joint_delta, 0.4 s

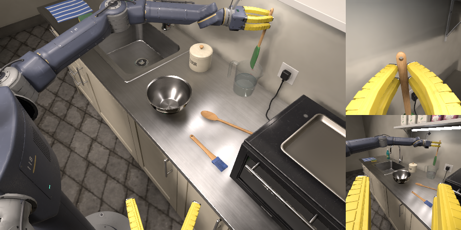R joints 26 36 28 138 -96 97 -31, 386 -247 375, 33 94 -7, 94 -33 -9, 110. L joints 99 36 -101 60 -144 7 62, 966 299 395, 95 -30 -7, -30 -95 5, 15. Camera 348 -449 943, 18 60 -78, 95 -30 -1

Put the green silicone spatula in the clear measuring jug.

R500500500500500500500501 L477488524457487452491493
